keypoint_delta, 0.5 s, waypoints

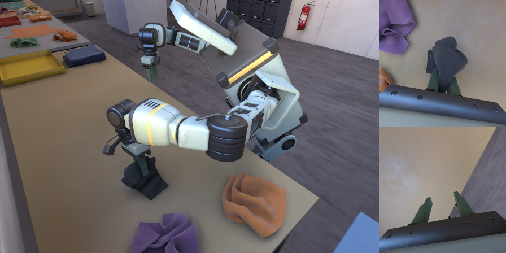R -194 492 1054, -1 100 0, 29 1 96, 54. L -156 560 482, 19 96 -20, -65 27 71, 17. Base. Camera 626, 0 61 79, 100 0 0

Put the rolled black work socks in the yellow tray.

R500500500 L525444477451499547450521557 B500500500
